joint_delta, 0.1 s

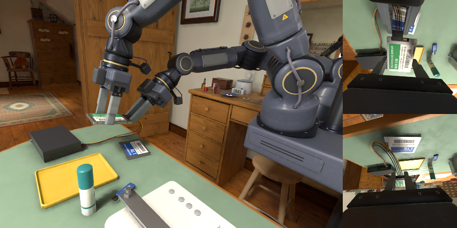R joints -51 99 49 33 -50 34 -17, 330 510 105, 1 74 -67, -100 0 -1, 23. L joints 37 21 -17 94 -22 40 52, 319 592 126, 1 26 -97, -100 1 0, 69. Torso joints 505. Camera -132 727 294, 74 -58 -33, -60 -80 7

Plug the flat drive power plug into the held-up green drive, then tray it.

R494507506486503495493478 L506500511503516513481490
